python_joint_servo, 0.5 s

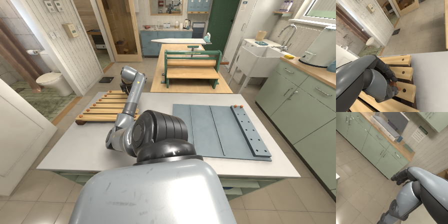R joints 80 53 -44 95 -116 94 -129, 585 -68 337, 0 0 -100, 100 0 0, 96, tips 17 -13 122, 29 106 123, 6 107 125, -18 107 121. L joints -37 25 79 96 14 -88 50, -131 772 111, 0 0 -100, 59 -80 0, 8, tips 16 -35 123, 25 -59 124, 6 -60 124, -14 -43 56. Torso joints 708. Base. Head 83 45. Camera 60 81 585, 9 71 -70, 99 -12 0
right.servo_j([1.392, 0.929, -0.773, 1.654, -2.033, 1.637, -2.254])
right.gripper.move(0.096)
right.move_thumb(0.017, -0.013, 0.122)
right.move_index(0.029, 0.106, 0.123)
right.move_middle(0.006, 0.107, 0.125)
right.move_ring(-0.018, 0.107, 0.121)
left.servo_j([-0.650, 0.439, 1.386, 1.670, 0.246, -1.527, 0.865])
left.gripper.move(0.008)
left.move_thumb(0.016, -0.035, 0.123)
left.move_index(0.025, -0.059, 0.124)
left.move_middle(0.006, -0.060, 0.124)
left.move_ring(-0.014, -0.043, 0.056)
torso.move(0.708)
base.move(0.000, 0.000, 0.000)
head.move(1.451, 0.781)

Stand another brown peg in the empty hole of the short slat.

right.move_index(0.029, 0.106, 0.124)
left.servo_j([-0.635, 0.429, 1.366, 1.657, 0.228, -1.505, 0.876])
left.gripper.move(0.000)
left.move_thumb(0.019, -0.051, 0.117)
left.move_index(0.024, -0.051, 0.121)
left.move_middle(0.006, -0.052, 0.120)
left.move_ring(-0.013, -0.043, 0.056)
